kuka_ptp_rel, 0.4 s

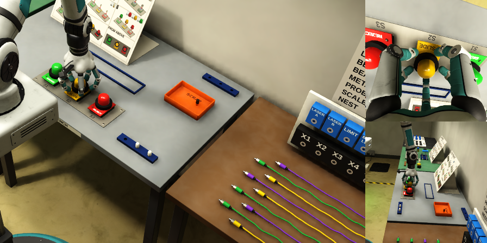R joints -23 54 111 0 15 -29, 481 177 44, 0 0 -100, 61 79 0, 64, tips 0 -40 147, 38 -12 147, 23 32 147, -24 32 147, -38 -13 147. Torso joints 881. Base. Camera -356 -773 1214, 59 36 -72, 63 -77 13

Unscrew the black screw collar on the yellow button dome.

PTP_REL {A1 -0.12, A2 0.11, A3 -0.33, A4 -0.63, A5 0.59, A6 46.15}
